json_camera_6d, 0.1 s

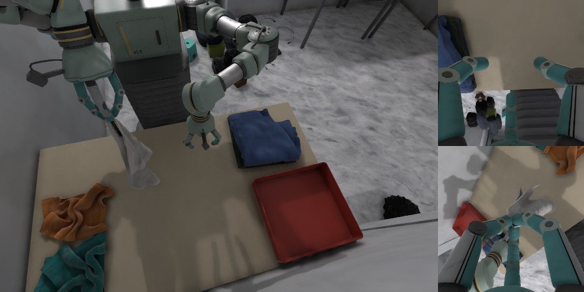R -255 -73 499, 8 79 60, -35 -54 76, 3, tips 0 -6 146, 11 4 144, -6 9 145. L -64 -28 790, -5 44 90, -75 58 -33, 75, tips 0 46 147, 39 -22 146, -39 -23 147. Base. Camera 897, 5 -44 -90
{"right": {"position": [-0.255, -0.073, 0.499], "rotation": [-0.935, 0.271, -0.229, -0.346, -0.544, 0.764], "gripper": 0.003, "thumb": [0.000, -0.006, 0.146], "index": [0.011, 0.004, 0.144], "middle": [-0.006, 0.009, 0.145]}, "left": {"position": [-0.064, -0.028, 0.790], "rotation": [0.661, 0.686, -0.304, -0.748, 0.578, -0.326], "gripper": 0.075, "thumb": [0.000, 0.046, 0.147], "index": [0.039, -0.022, 0.146], "middle": [-0.039, -0.023, 0.147]}, "base": [0.000, 0.000, 0.000]}

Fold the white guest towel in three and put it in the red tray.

{"right": {"position": [-0.255, -0.073, 0.499], "rotation": [-0.935, 0.271, -0.229, -0.345, -0.544, 0.765], "gripper": 0.024, "thumb": [0.000, 0.020, 0.128], "index": [-0.016, -0.009, 0.123], "middle": [0.019, -0.011, 0.121]}, "left": {"position": [-0.063, -0.028, 0.790], "rotation": [0.661, 0.686, -0.304, -0.748, 0.577, -0.327], "gripper": 0.075, "thumb": [0.000, 0.046, 0.147], "index": [0.039, -0.022, 0.146], "middle": [-0.040, -0.022, 0.147]}, "base": [0.000, 0.000, 0.000]}
